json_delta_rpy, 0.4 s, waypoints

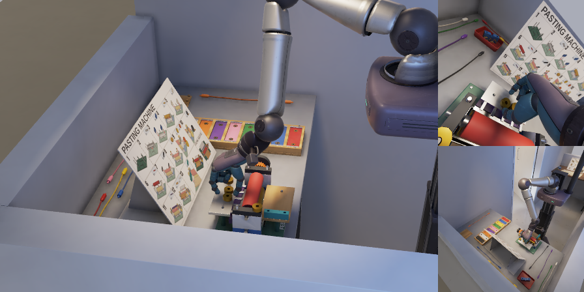R 505 70 105, -1 0 -100, 100 0 -1, 21, tips 15 21 124, 15 72 126, 6 43 74, -10 40 66, -21 39 59. Base. Camera 221 1437 1156, 18 -82 -54, -98 -20 -3

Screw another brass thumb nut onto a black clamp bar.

{"arm": {"position": {"x": -1.8, "y": -2.0, "z": -16.7}, "grip": 0.23, "thumb": {"thumb_x": 0.2, "thumb_y": -0.1, "thumb_z": 0.0}, "index": {"index_x": 0.4, "index_y": 0.7, "index_z": 0.0}, "middle": {"middle_x": 0.0, "middle_y": 0.3, "middle_z": -0.1}, "ring": {"ring_x": -0.1, "ring_y": -0.1, "ring_z": -0.1}, "little": {"little_x": -0.4, "little_y": 0.1, "little_z": 0.3}}, "base": {"forward": 0.0, "left": 0.1, "turn_left": 0.0}}
